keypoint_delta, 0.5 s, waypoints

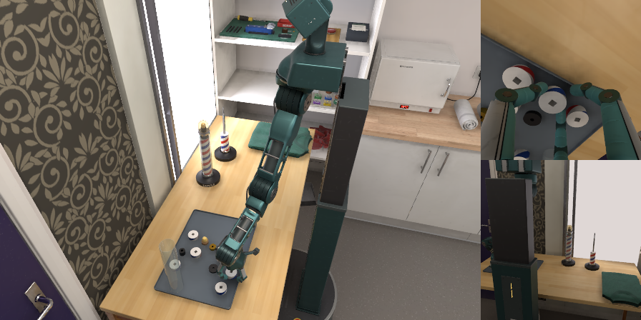R -38 1237 769, 0 100 -1, -26 -1 -97, 46, tips 0 -33 152, 23 13 150, -30 17 152. Base. Camera 1271, -1 64 77, 100 1 0

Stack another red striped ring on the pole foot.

R414464566501500504500500495t500501500i505503502m502499499 B500500500
